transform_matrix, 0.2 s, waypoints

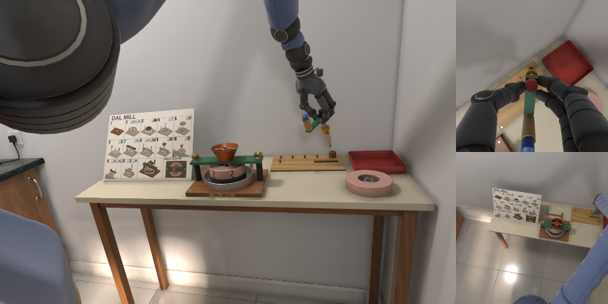R 436 -1043 197, 3 -43 -90, -100 -7 0, 16, tips 0 -21 176, 15 17 179, -15 16 178. Base. Camera -239 -252 428, 83 -46 -32, -52 -85 -12
matrix: 0.060 -0.998 0.029 0.436 -0.900 -0.067 -0.430 -1.043 0.431 0.000 -0.902 0.197; gripper: 0.016; thumb: 0.000 -0.021 0.176; index: 0.015 0.017 0.179; middle: -0.015 0.016 0.178
base: 0.000 0.000 0.000

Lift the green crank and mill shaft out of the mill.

matrix: 0.058 -0.998 0.030 0.437 -0.900 -0.065 -0.432 -1.061 0.433 -0.002 -0.902 0.187; gripper: 0.002; thumb: 0.000 0.005 0.164; index: 0.015 -0.005 0.170; middle: -0.015 -0.005 0.169
